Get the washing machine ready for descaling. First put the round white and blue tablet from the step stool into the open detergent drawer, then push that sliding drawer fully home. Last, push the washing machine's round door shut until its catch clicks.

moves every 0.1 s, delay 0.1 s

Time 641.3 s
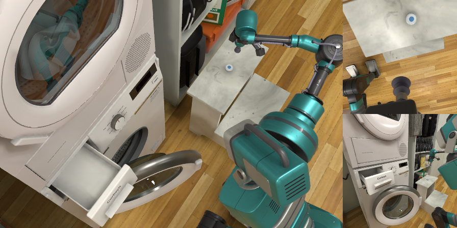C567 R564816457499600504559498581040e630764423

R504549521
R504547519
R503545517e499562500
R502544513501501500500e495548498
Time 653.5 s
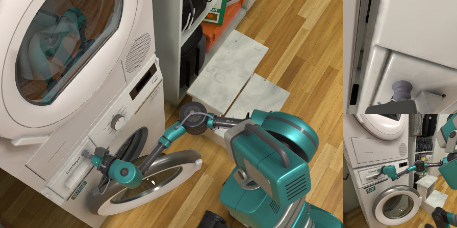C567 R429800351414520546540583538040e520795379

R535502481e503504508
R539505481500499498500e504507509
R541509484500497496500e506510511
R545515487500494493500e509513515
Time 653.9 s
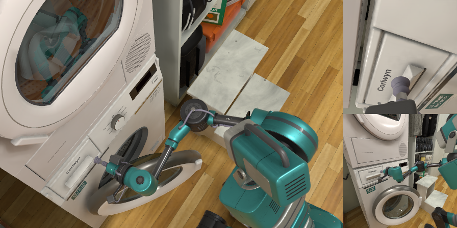C567 R442801344414522546541583538040e522798382

R548519489501492491500e511514518
R549521491501491491500e511515517
R548523493501492491500e512516516
R547526495501492491500e513516515
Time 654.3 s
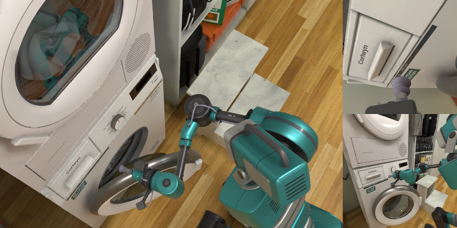C567 R462809339412531536545577544040e526804390

R546529497501492491500e515517515
R544531500501493491500e516518515
R543534503500493492500e522526514
R540537505500494493500e531538512
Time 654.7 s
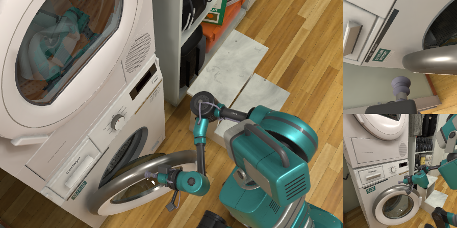C567 R482821338413542526549571551040e532811396

R538538507501495494500e540545510
R536539509501495494500e548543510
R534540511500495494500e548532513
R532540511500495495500e543518517
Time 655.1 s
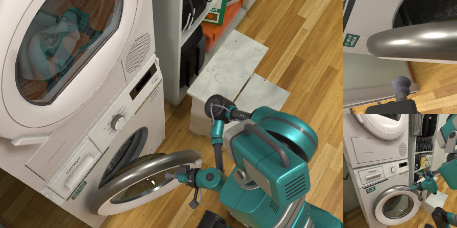C567 R499838341416550519551565556040e549829401

R529538512501495495500e543513516
R522534513501496496500e538507515
R513529515500497497500e528499516
R502524519e519492517
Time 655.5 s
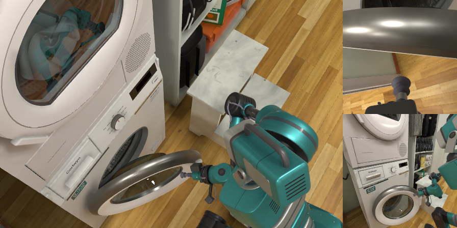C567 R511854346418556513552561560040e568835408

R494518522e513489516
R491510523e509487515
R490504523501501500500e506488513
R488500523504503502500e503491509
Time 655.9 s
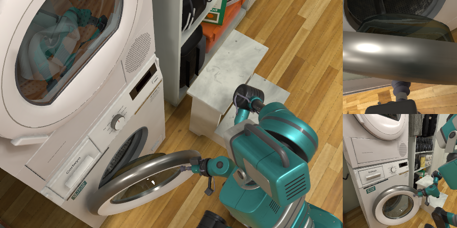C567 R510862355419557512552561560040e575831415

R487500525507505504500e501494505
R484500529510507506500e498496503
R481500532512508508500e496497502
R478500533513509508500e494498500
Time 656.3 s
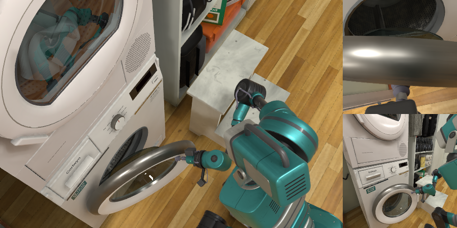C567 R505863366417551523553557563040e575827418

R477499533514509508500e491498498
R476499532513509508500e489499497
R475500530513509508500e487501495
R475500526512508507500e486502493
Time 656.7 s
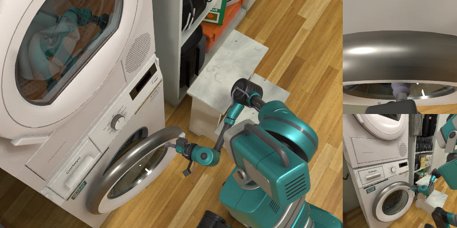C567 R495862381416534543555551566040e571827417

R477500522510507506500e486501492
R481500518507505504500e489499495
R484500515504502502500e492498498
R485500513e494497500
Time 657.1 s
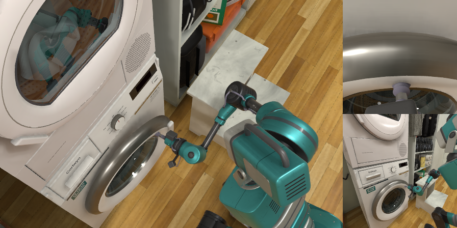C567 R485862391419519556558546568040e566827414

R485500512500500500500e494496500
R486499511e494496500
R488499510e495497500
R486497511e494496500
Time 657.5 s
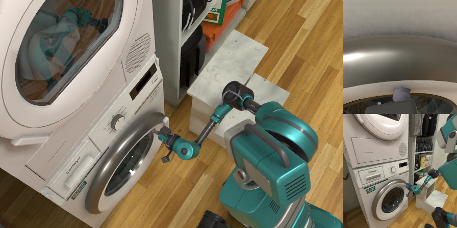C567 R479863396419518556558545568040e563826414

R484496512e493495500
R485496511
hold
hold
